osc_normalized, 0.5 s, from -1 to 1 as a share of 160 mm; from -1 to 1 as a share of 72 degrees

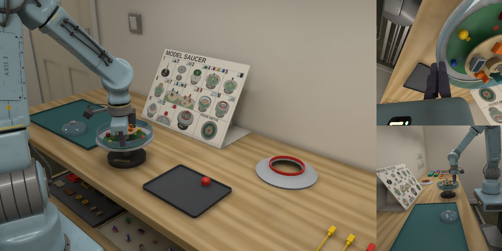R 387 74 108, 0 0 -100, 65 76 0, 2. Base. Camera -133 -666 552, 67 62 -41, 68 -74 0

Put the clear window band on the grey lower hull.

[0.004, 0.004, -0.039, 0.000, 0.000, 0.000, 0.99, 0.000, 0.000, 0.000]
